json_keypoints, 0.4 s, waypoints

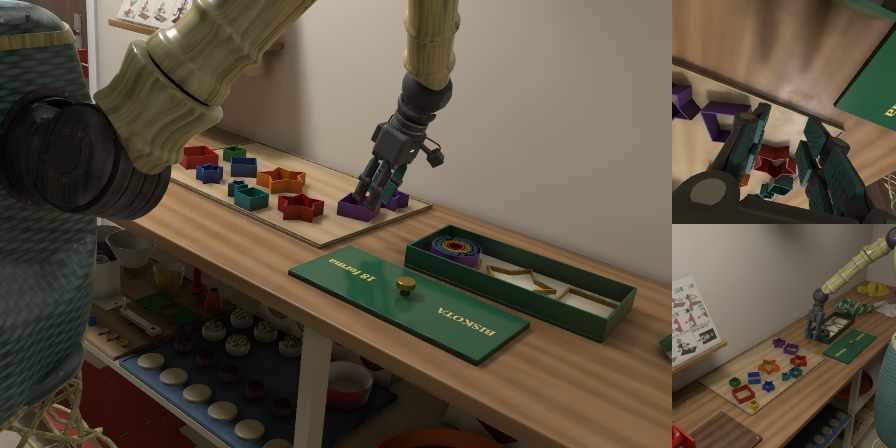R 627 -352 95, 5 34 -94, -99 14 0, 41. Base. Camera -545 -835 533, 84 40 -37, 46 -88 9
{"arm": {"points": [621.3, -393.1, 207.7, 657.1, -356.1, 95.2, 597.0, -347.7, 95.2]}, "base": [0.0, 0.0, 0.000]}

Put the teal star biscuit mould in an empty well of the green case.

{"arm": {"points": [631.3, -207.4, 216.3, 663.3, -190.0, 98.0, 602.9, -183.2, 98.3]}, "base": [0.2, 0.0, 0.000]}
